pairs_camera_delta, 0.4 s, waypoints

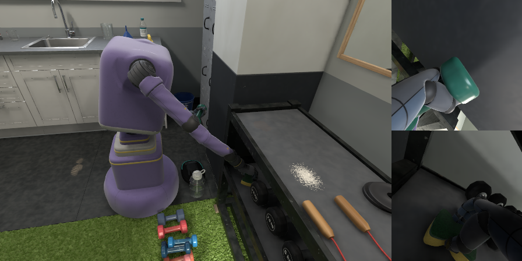R 307 268 1206, 14 78 60, 95 7 -31, 34, tips 16 13 106, 26 63 107, 7 63 107. L 54 -151 1430, 61 -52 -60, -73 -67 -16, 0, tips 17 -40 103, 26 -43 105, 7 -43 105. Camera 1380, 2 -83 -56

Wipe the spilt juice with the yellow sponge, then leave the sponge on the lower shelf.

R: position x=+1 y=+1 z=+2 rotation rx=-0.1 ry=+0.1 rz=+0.0 grip=-16 thumb thumb_x=+2 thumb_y=+15 thumb_z=-2 index index_x=+0 index_y=-7 index_z=-2 middle middle_x=+0 middle_y=-4 middle_z=-1 | L: position x=+2 y=-3 z=-3 rotation rx=-0.9 ry=-0.7 rz=+0.9 thumb thumb_x=+4 thumb_y=-25 thumb_z=-15 index index_x=+0 index_y=+17 index_z=-11 middle middle_x=+0 middle_y=+8 middle_z=-4
